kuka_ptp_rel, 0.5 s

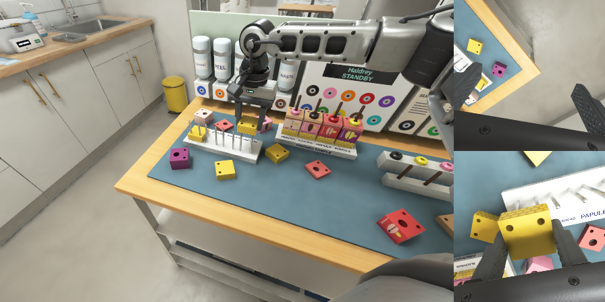R joints 100 44 -102 88 -82 85 -96, 497 -233 129, 0 0 -100, 65 76 0, 51. L joints 151 20 -107 85 145 -103 62, 335 68 440, 0 0 -100, 0 100 0, 110. Torso joints 419. Base. Head -20 45. Camera 116 -28 445, 67 -24 -71, -34 -94 0

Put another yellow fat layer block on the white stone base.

R: PTP_REL {A1 -0.87, A2 0.15, A3 -0.33, A4 0.18, A5 -1.07, A6 -1.18, A7 -0.56}
R: GRIP(41.0)
